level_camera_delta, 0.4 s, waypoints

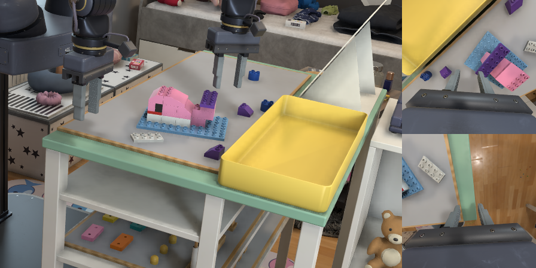R -171 470 1245, 1 100 0, -40 0 -92, 42. L 113 440 1443, 0 100 0, -91 0 -41, 42. Base. Camera 545, 4 37 93, 99 -12 0

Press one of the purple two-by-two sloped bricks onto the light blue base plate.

R500500500 L544516555500430500500 B500500500
